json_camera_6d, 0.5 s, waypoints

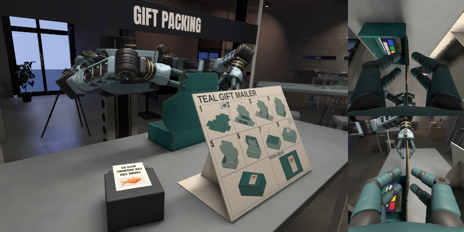R 24 -125 773, 73 12 68, 65 22 -73, 17, tips 19 -16 131, 19 17 131, -19 16 131, -19 -17 131. L 216 -89 953, -46 88 -14, 65 22 -73, 19, tips 19 18 131, 19 -17 131, -19 -18 131, -19 18 131. Base. Camera 349, 3 -97 -26
{"right": {"position": [0.024, -0.125, 0.773], "rotation": [0.234, -0.968, -0.086, 0.646, 0.221, -0.731], "gripper": 0.017, "thumb": [0.019, -0.016, 0.131], "index": [0.019, 0.017, 0.131], "middle": [-0.019, 0.016, 0.131], "ring": [-0.019, -0.017, 0.131]}, "left": {"position": [0.216, -0.089, 0.953], "rotation": [0.613, 0.421, 0.668, 0.646, 0.220, -0.731], "gripper": 0.019, "thumb": [0.019, 0.018, 0.131], "index": [0.019, -0.017, 0.131], "middle": [-0.019, -0.018, 0.131], "ring": [-0.019, 0.018, 0.131]}, "base": [0.000, 0.000, 0.000]}

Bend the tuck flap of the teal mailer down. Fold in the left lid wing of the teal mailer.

{"right": {"position": [0.032, -0.123, 0.780], "rotation": [0.235, -0.968, -0.086, 0.645, 0.222, -0.732], "gripper": 0.000, "thumb": [0.019, -0.005, 0.131], "index": [0.019, 0.008, 0.131], "middle": [-0.019, 0.007, 0.131], "ring": [-0.019, -0.008, 0.131]}, "left": {"position": [0.210, -0.079, 0.951], "rotation": [0.613, 0.421, 0.668, 0.646, 0.220, -0.731], "gripper": 0.000, "thumb": [0.019, 0.007, 0.131], "index": [0.019, -0.008, 0.131], "middle": [-0.019, -0.013, 0.131], "ring": [-0.019, 0.010, 0.131]}, "base": [0.000, 0.000, -0.001]}
